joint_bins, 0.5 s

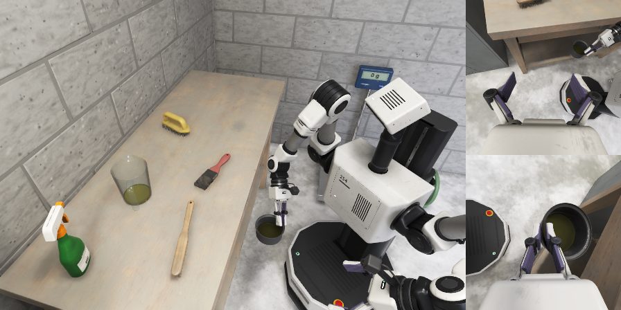R joints 163 -14 144 101 -50 5, 410 -75 787, 31 63 -72, 95 -11 31, 8. L joints 169 24 86 25 -67 106, 551 276 1057, 33 -68 -65, -87 -49 7, 96. Torso joints 369. Camera 900 425 1693, -37 -66 -65, -87 49 0

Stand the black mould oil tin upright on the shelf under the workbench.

127 129 128 128 129 127 0 128 128 129 128 129 128 255 92
